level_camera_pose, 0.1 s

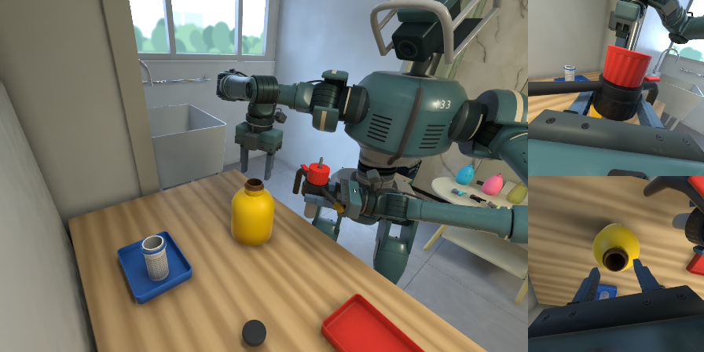R 2 318 579, -2 100 -2, 89 1 -45, 59. L 147 345 543, -97 0 24, 24 0 97, 66. Base. Camera 534, 4 50 87, 100 -7 0
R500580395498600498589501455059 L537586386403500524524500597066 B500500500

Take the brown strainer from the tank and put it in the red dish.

R501580395499600499589500455059 L537586386403500524524500597057
